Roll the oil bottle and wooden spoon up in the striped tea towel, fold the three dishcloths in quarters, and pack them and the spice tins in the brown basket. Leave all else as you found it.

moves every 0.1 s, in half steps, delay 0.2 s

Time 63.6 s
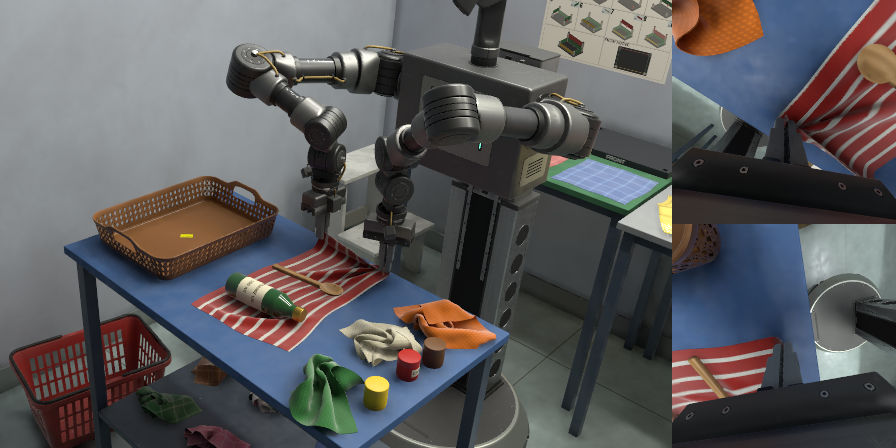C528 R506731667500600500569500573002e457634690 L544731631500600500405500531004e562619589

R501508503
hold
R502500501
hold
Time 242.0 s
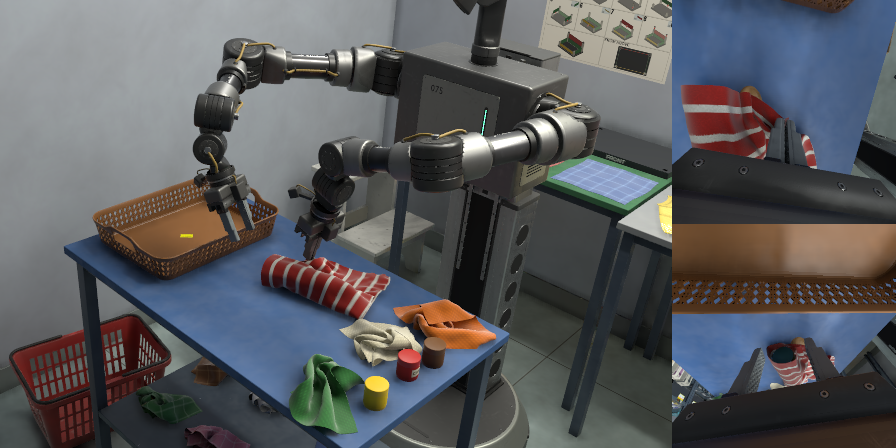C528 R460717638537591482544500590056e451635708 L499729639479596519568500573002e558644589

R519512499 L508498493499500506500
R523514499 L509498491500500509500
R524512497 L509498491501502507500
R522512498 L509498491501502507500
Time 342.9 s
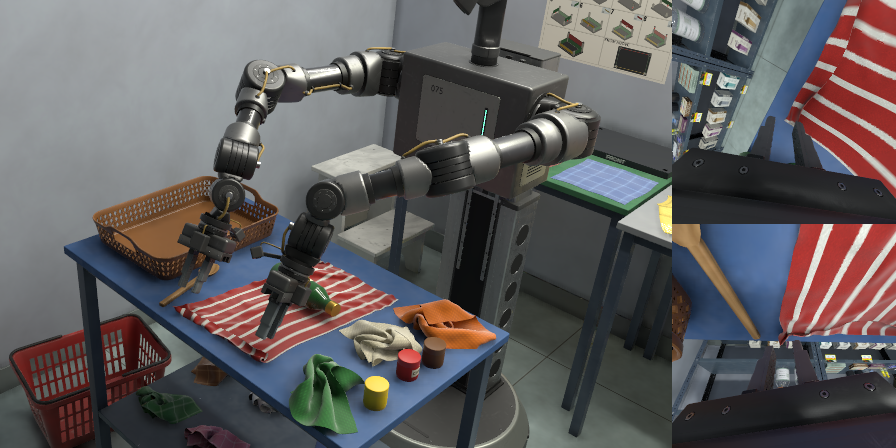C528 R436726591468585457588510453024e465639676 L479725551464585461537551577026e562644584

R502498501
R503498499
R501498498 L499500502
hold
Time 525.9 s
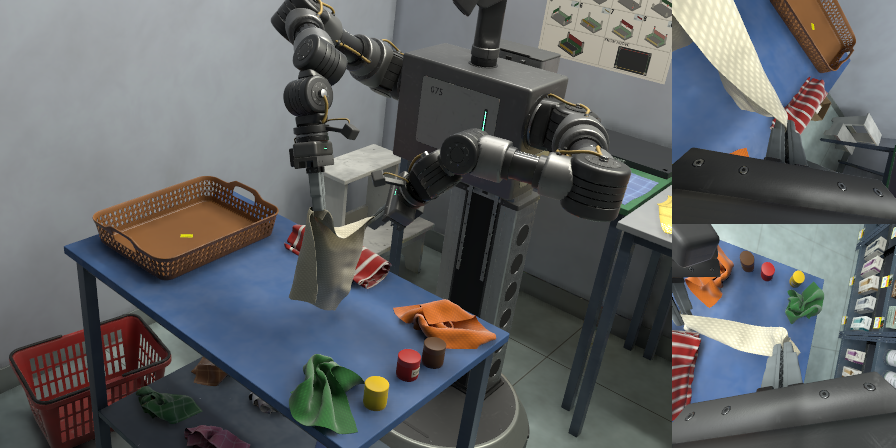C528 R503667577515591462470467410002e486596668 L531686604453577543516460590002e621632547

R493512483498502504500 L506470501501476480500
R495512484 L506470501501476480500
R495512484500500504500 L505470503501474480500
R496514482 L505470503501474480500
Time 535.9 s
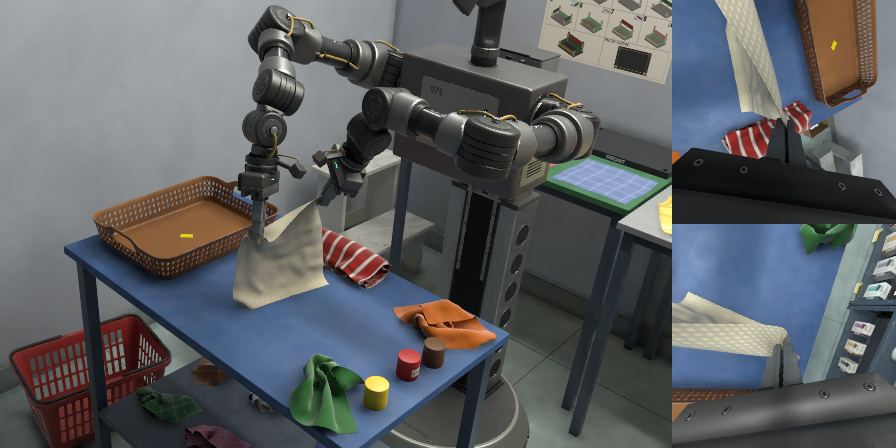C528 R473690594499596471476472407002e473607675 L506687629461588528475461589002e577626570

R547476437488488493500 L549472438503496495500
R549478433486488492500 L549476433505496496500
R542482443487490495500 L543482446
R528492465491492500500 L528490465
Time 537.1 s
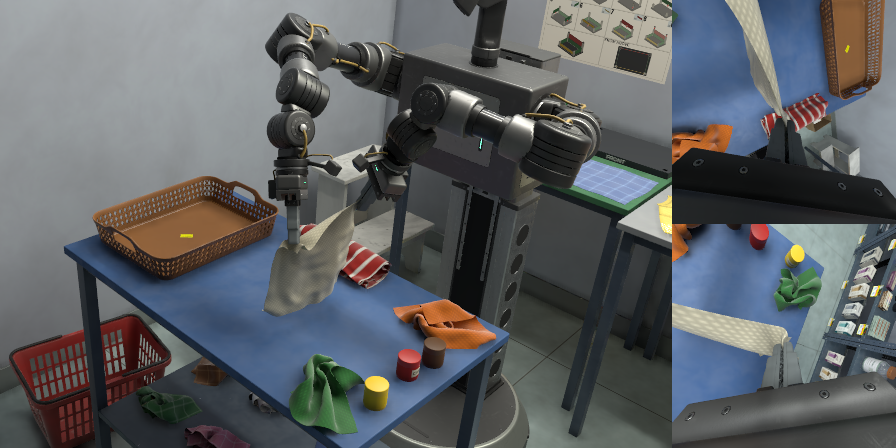C528 R491682570509590457489458410002e484608663 L524678605463588530472459587002e602621555

hold
hold
hold
hold
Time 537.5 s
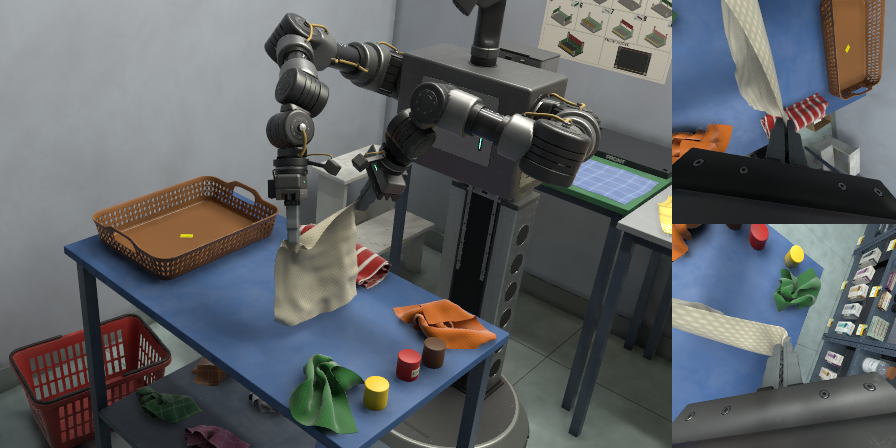C528 R491682570509590457489458410002e484608663 L524678606463588529472459587002e602621555

hold
hold
hold
hold
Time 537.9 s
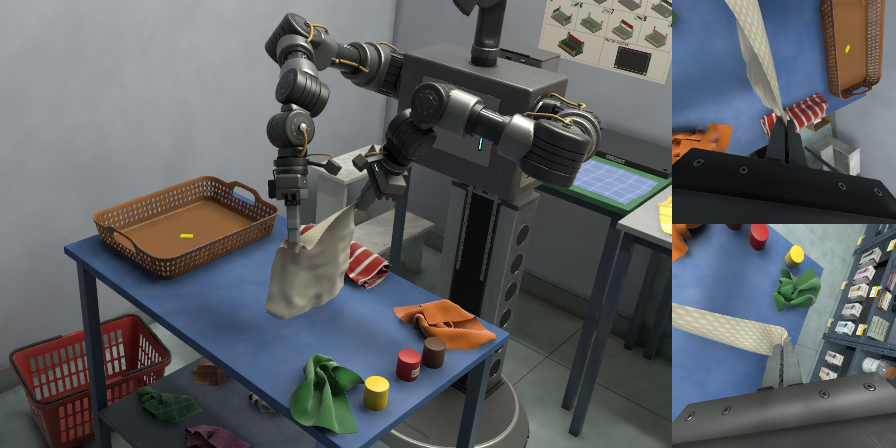C528 R491682570509590457489458410002e484608663 L524678606463588529472459587002e602621555

hold
hold
hold
hold
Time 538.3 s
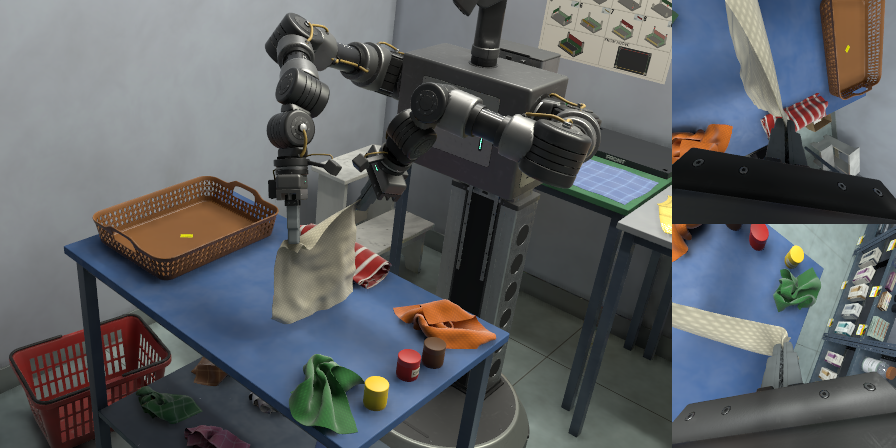C528 R491682570509590457489458410002e484608663 L524678606463588529472459587002e602621555

hold
hold
hold
hold
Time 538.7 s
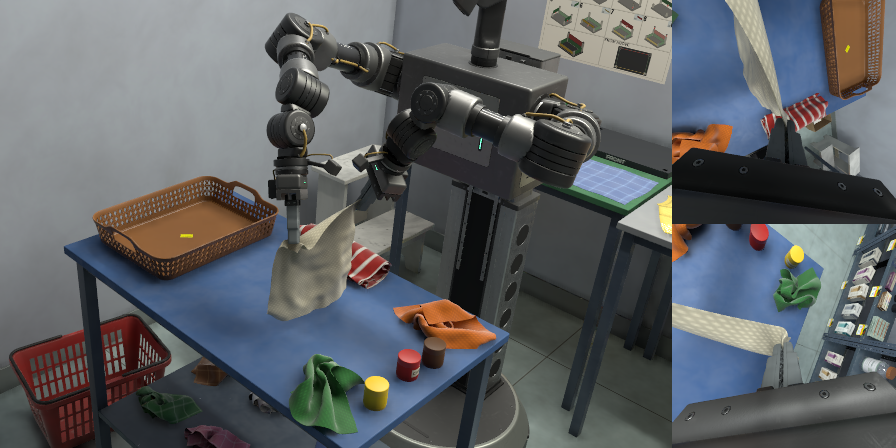C528 R491682570509590457489458410002e484608663 L524678606463588529472459587002e602621555

hold
hold
hold
hold
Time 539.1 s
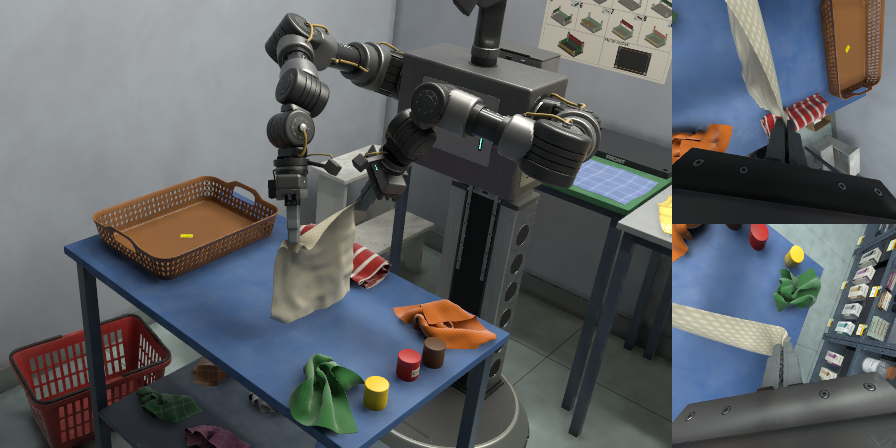C528 R491682570509590457489458410002e484608663 L524678606463588529472459587002e602621555

hold
hold
hold
hold
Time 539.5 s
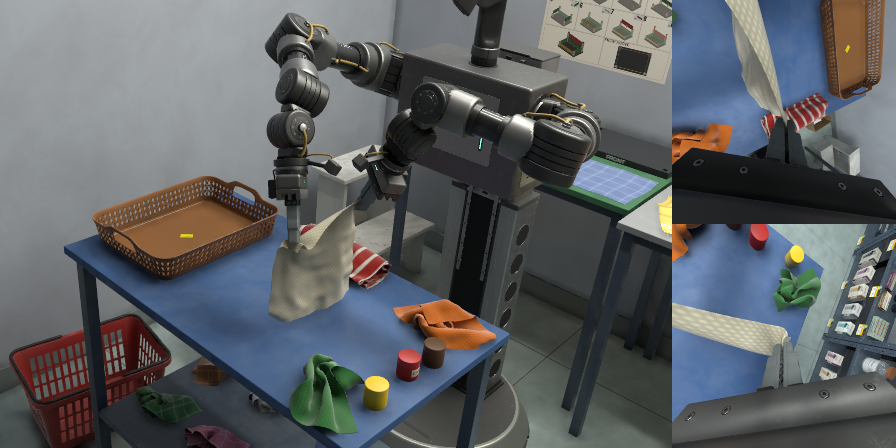C528 R491682570509590457489458410002e484608663 L524678606463588529472459587002e602621555

hold
hold
hold
hold
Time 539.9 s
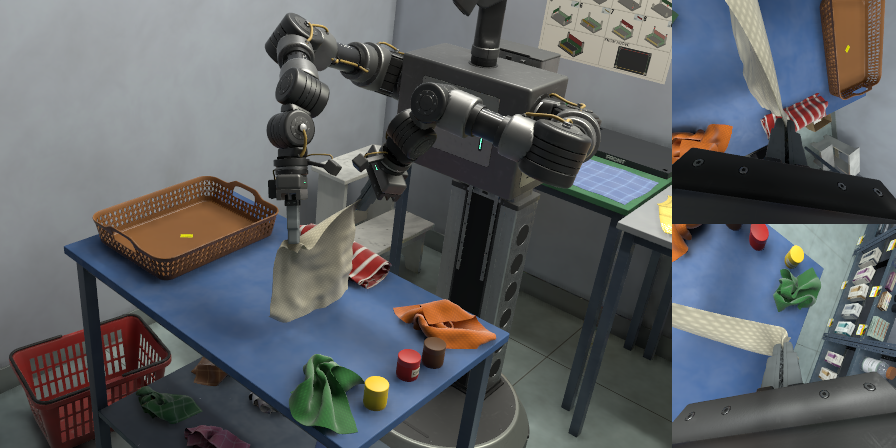C528 R491682570509590457489458410002e484608663 L524678606463588529472459587002e602621555

hold
hold
hold
hold
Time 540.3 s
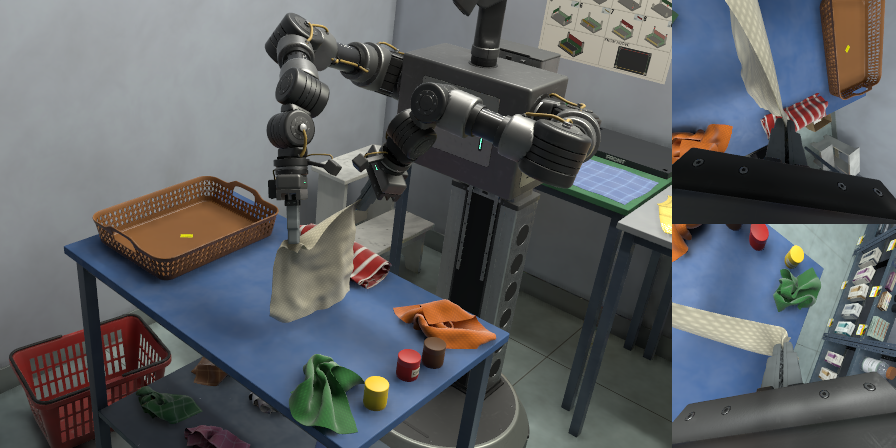C528 R491682570509590457489458410002e484608663 L524678606463588529472459587002e602621555

hold
hold
hold
hold
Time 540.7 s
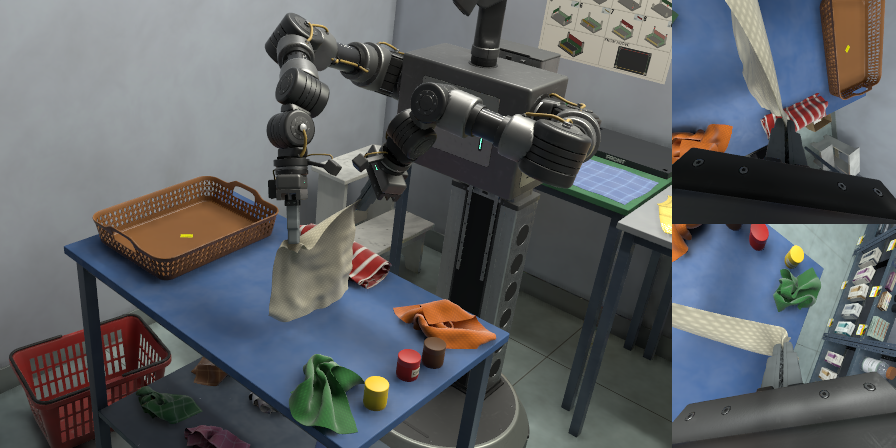C528 R491682570509590457489458410002e484608663 L524678606463588529472459587002e602621555

hold
hold
hold
hold
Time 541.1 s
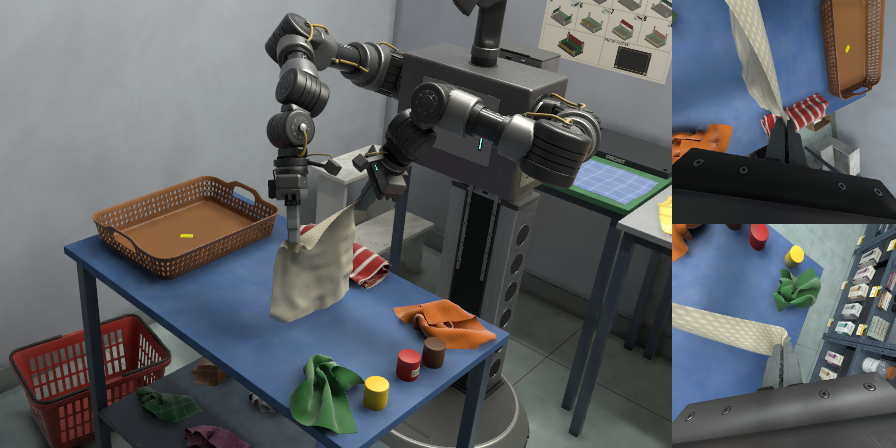C528 R491682570509590457489458410002e484608663 L524678606463588529472459587002e602621555

hold
R464524542507504504500 L460526544499500502500
R428550584512510507500 L420554589495502504500e398522547
R411564602515512506500 L399572612494504506500e379534564
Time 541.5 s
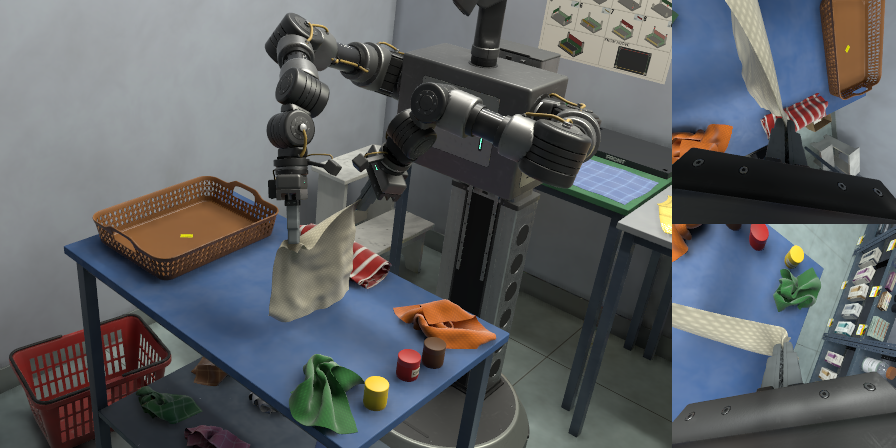C528 R491683571508590457489458410002e484608663 L523678606463588529472459587002e602621555

R414568601515510506500 L403574609494502506500e391540568
R429572586512508507500 L418578597496502507500
R442574573512508507500 L434580580496502507500
R451572562511508506500 L443580567497502505500
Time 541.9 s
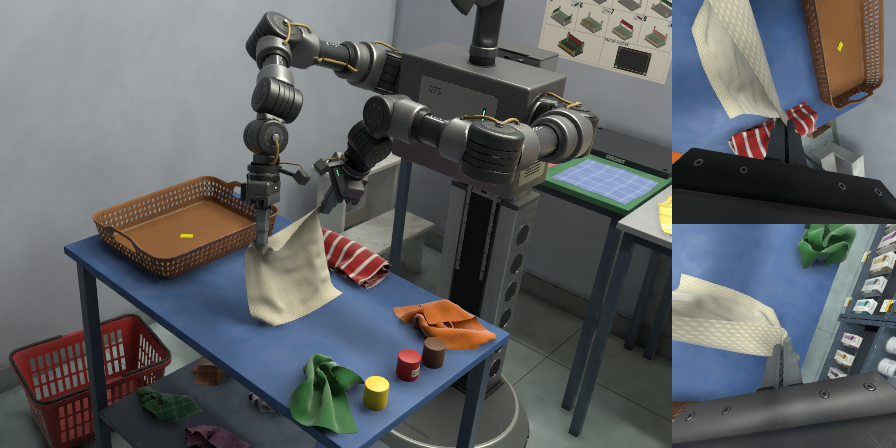C528 R472697592501594467483467407002e473610673 L503693629461588527475462589002e579627567

R455572555509506505500 L447580560498502504500
R459566546507504504500 L454576552498502504500
R468562539507504504500 L462568545e466544547
R475550530504504505500 L473556533498500504500
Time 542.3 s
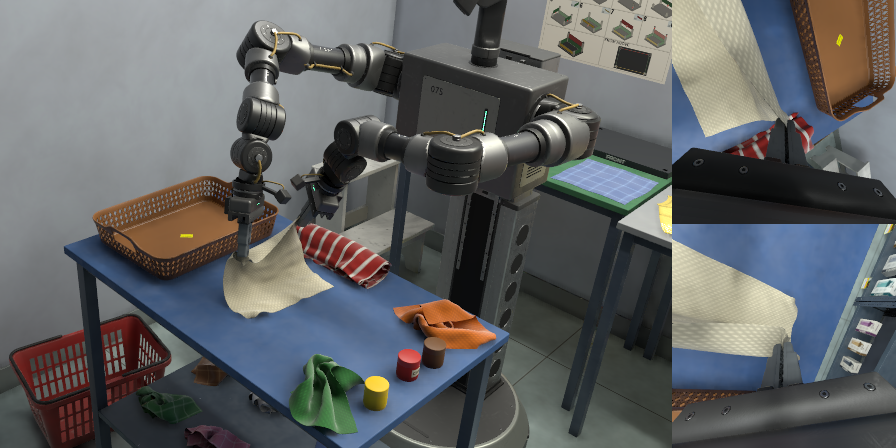C528 R462712605496596473480473406002e466618680 L491710643459587527478462590002e565640581

R481542524503502504500 L480546525498500504500
R488534518504502502500 L483538518
R491526513 L488530514499500502500
R494514506 L494516508
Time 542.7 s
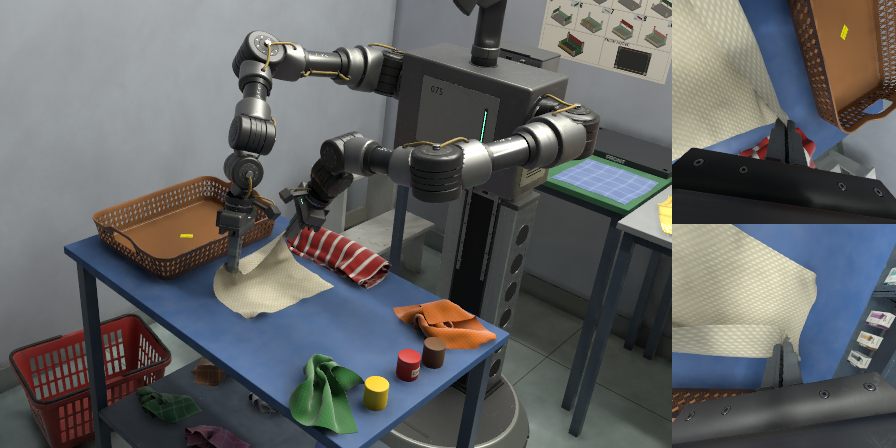C528 R457723611493597477478476405002e463624682 L485722649458587526479463590002e559648589

hold
hold
hold
hold
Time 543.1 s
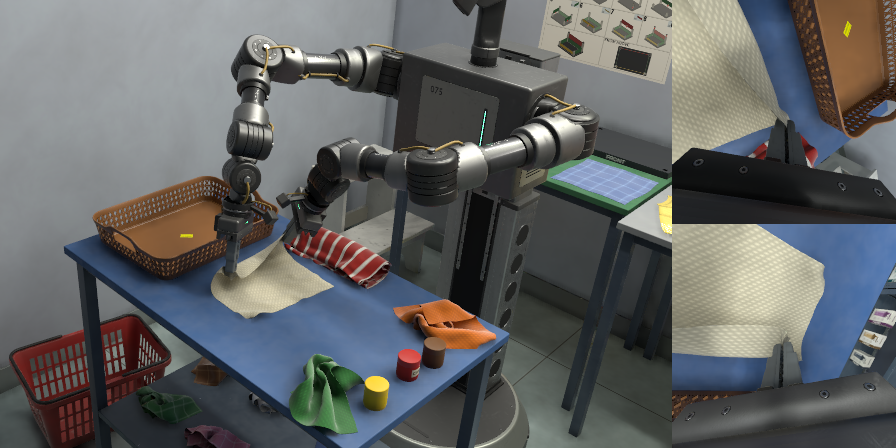C528 R456726613492597477478476405002e462626682 L484725651457587526479463590002e557651592

L500500500
R502498496 L505498496
R508494489500502500500 L515492485503498499500
R514490483 L522488476504498497500
R515490481501502498500 L526488473505498496500
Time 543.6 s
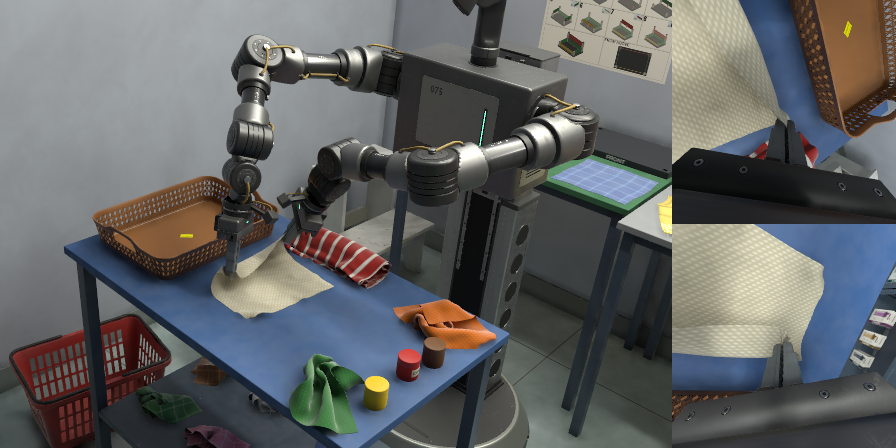C528 R456726612493597477478476405002e463626682 L485725650457587526479463590002e558651591

R512490482 L525488475505498496500e522490468
R512490482499500497500 L525488475506498497500e522488468
R515492481 L525492475506498497500
R515500481498502499500 L527500471506496497500
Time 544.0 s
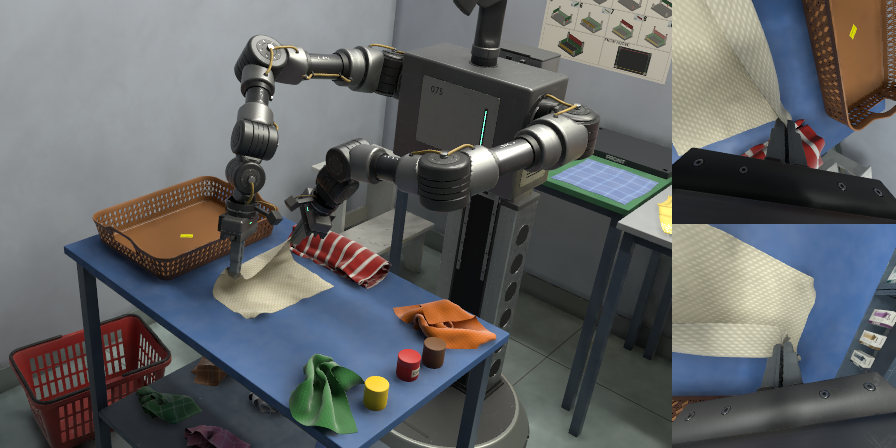C528 R459723608493597478476477406002e465626678 L490722644459587528476460589002e562650585

R518506480499502497500 L529506468508494498500
R519508478499502497500 L527508467508494498500
R517506477499502497500 L527508467508494498500
R516506479499500497500 L527506467508494498500
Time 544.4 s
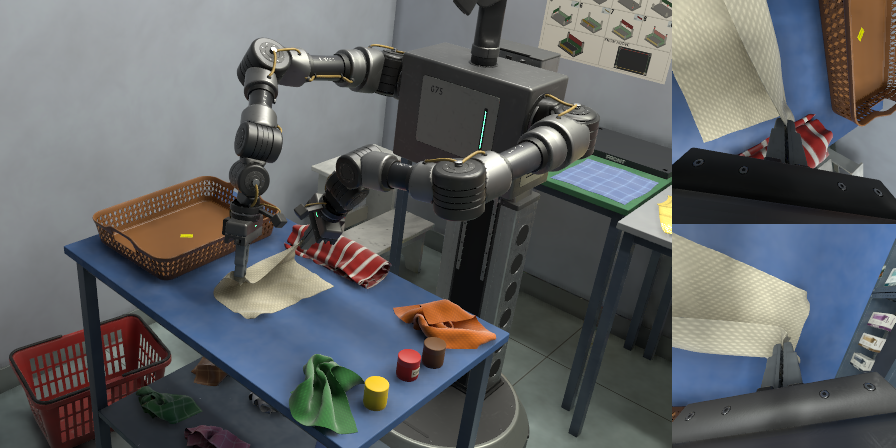C528 R462724604495597477475476406002e467626675 L496722638459586531473456585002e568651577

R518508480499500497500 L527510471508494498500
R517512482497502496500 L522514476509496496500
R514514483497502496500 L519516481509496496500
R514516483 L517518482508494498500
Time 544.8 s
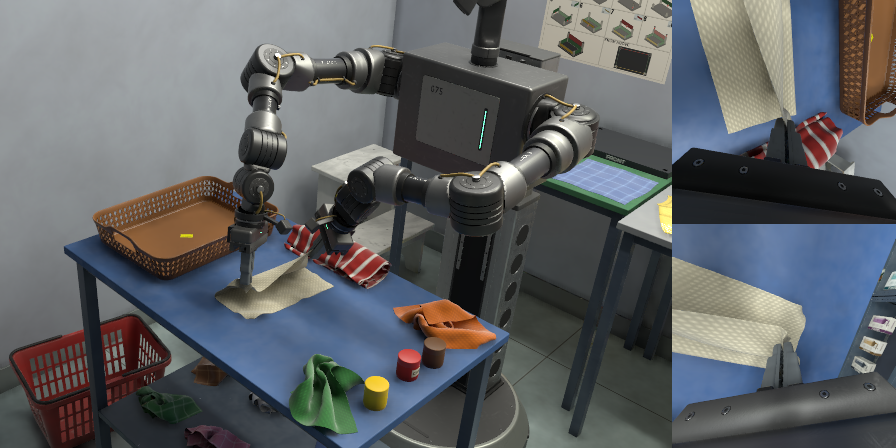C528 R466725599497597476474476406002e469628671 L502724631460585535468451581002e576654570

R516516483499500497500 L517518482508494498500
R516516483497502496500 L519516478509494496500e526508482
R517520482 L519520478506496497500e521510486
R516528483 L517528482e522518489
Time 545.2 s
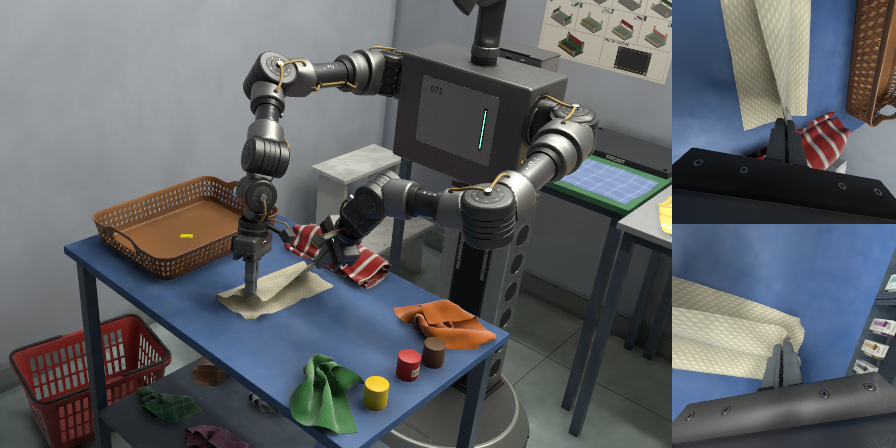C528 R469729595499597475473476407002e471632668 L505728627460583539464447577002e582659566

R511530488 L515528485
R506516494 L506516492
R503504499
hold
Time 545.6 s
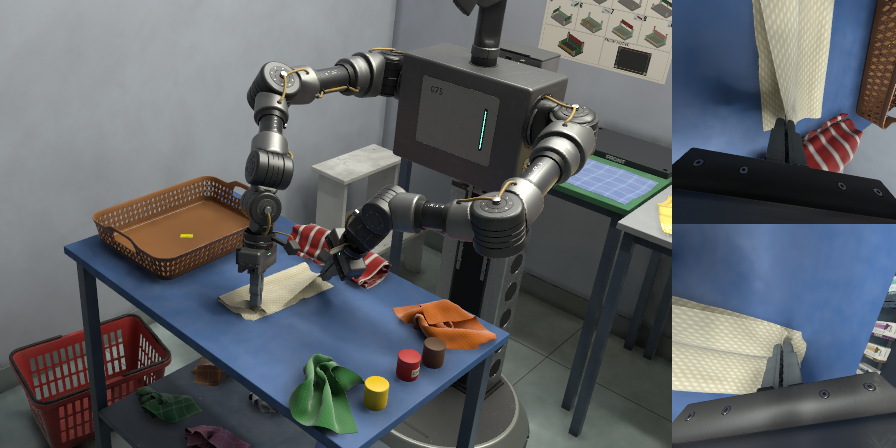C528 R472734592499597475472475407002e473637665 L509733623461583540462446575002e586661563

L502500501
hold
hold
R502504501 L503504504
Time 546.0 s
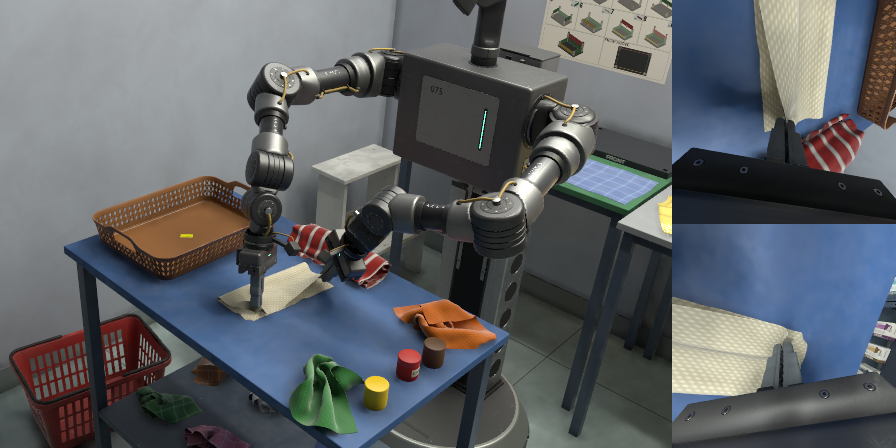C528 R472734592499597474472475407002e474637665 L509733623461583540462446575002e587662563

R503508504 L503508506
R503508504 L504506505501498498500
L502502501
R500500500
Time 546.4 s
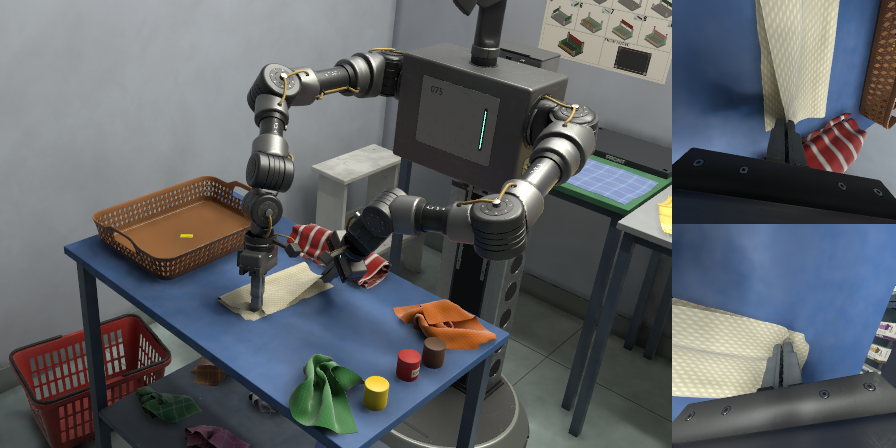C528 R472736592499597474472475407002e473638665 L509735624461583540462446575002e587663563

hold
R500500500498500499528 L500498500500500500512
R500498500 L500498500501502503500
L499498497
R498496499 L502498496
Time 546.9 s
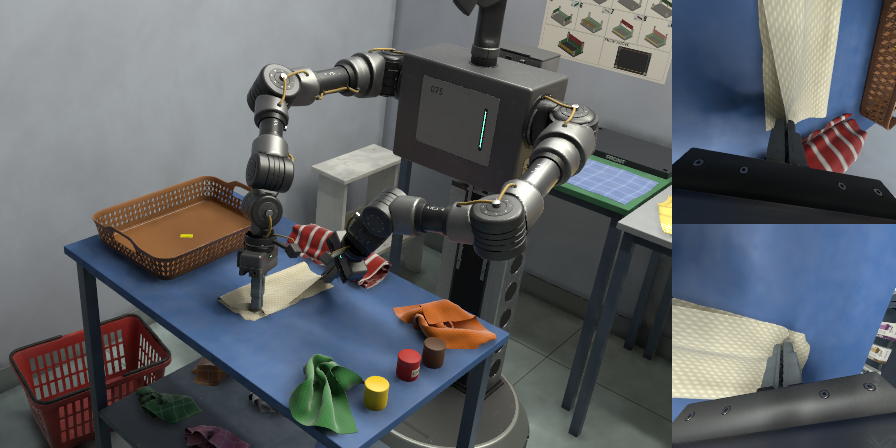C528 R472736592499597474472475407004e473638665 L509735624461583540461446575002e587663564

R498494499 L505496496
R499490497 L508496493
R499484497 L513496489
R496474498 L521494482
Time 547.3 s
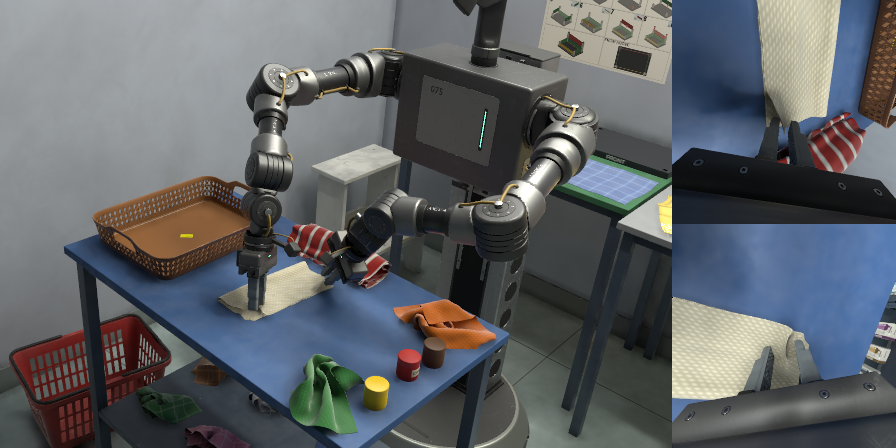C528 R472735592500596474472475407030e473638666 L510734623460582540463445575014e588663563

R497466501 L527488476
R497454505 L526476473
R496450507 L522466476
R497466505 L513476484
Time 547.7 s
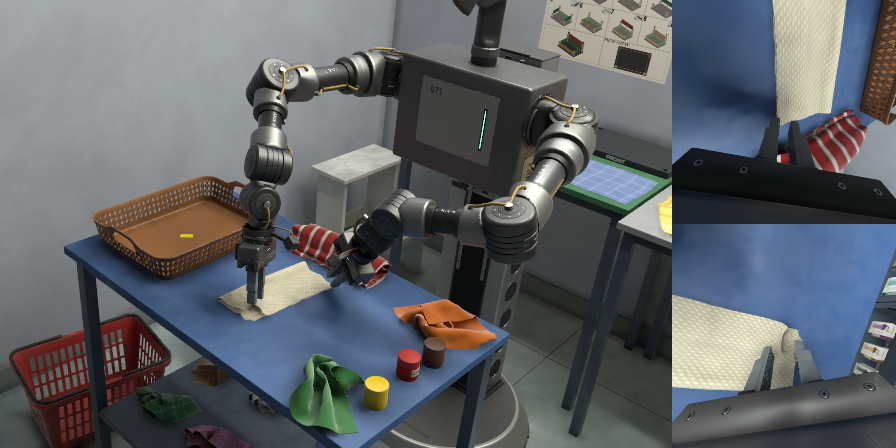C528 R471730592500596474472475407030e473634666 L514733619460583540463446575014e593662560

L506492494
L500500500
hold
R501498503501504498505 L500498500497502501521
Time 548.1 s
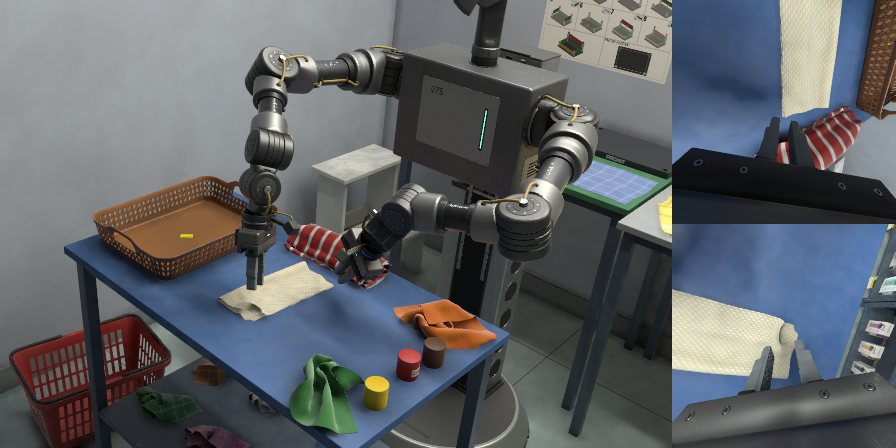C528 R471723593500596474472474408030e472629668 L517728616460582540463445575014e596659557

R501494519503532490500 L504494497492510502500
R499490536504562480500 L503492495486518504500e488472501
R495490543504576475500 L503492495484522505500
R495490543506580476500 L503490495486524506500
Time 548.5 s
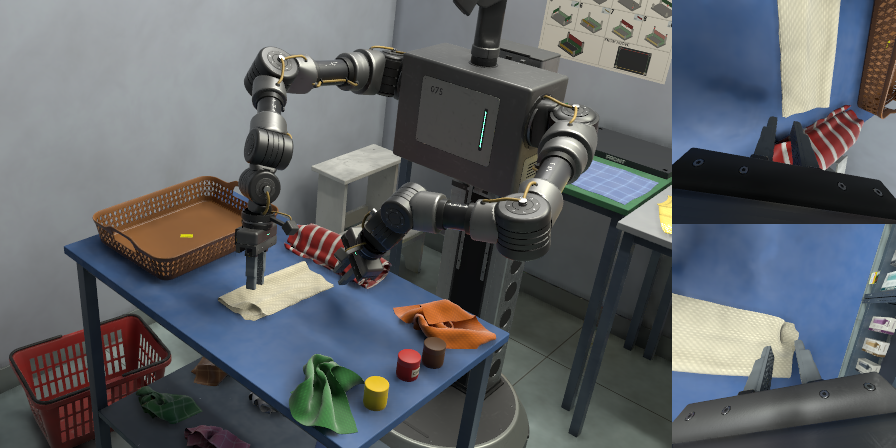C528 R471723594500597475462477410030e471629669 L517728616461583539465447578028e596658557

R498488542506580476500 L504490493486526506500
R499488540507580479500e476502537 L505490491486526506500
R498488542507580479500 L504490493486526506500
R499488545508580477500 L504490493486526506500
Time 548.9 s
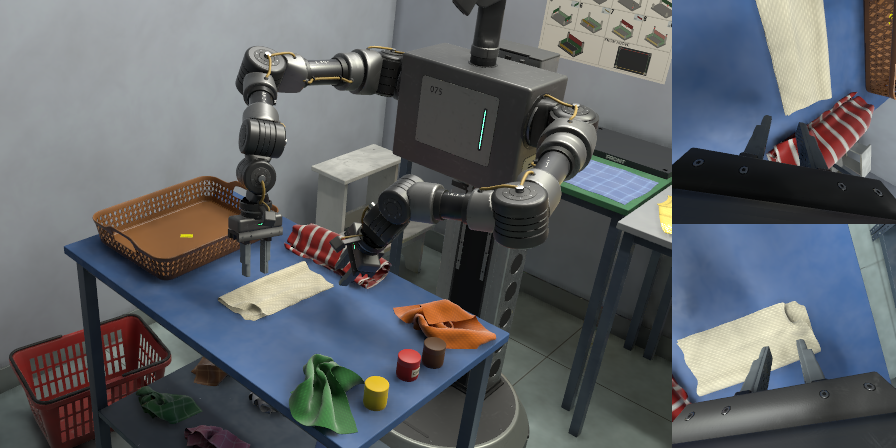C528 R470720604504597477416491447035e464631677 L518726614464586537483455588035e594652557

R497488544508580477500 L504492493486526506500
R498488542510580478500 L503490495486526506500
R498488542511580479500 L504490493486524506500
R501490541511582479500 L503490495486526504500
